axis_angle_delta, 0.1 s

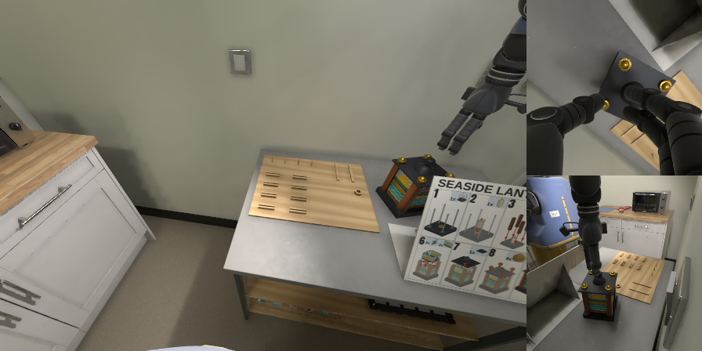R 809 -359 261, 0 0 -100, -77 64 0, 25, tips 0 -24 176, 15 23 178, -15 23 178. Base. Camera 136 20 612, 70 24 -68, 32 -95 -1

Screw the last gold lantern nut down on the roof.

position: 0.7 0.3 0.0; rotation: 0.00 0.00 1.00 25.0; gripper: 2.5; thumb: 0.0 0.0 0.0; index: 0.0 0.0 0.0; middle: 0.0 0.0 0.0
base: 0.0 0.0 0.0
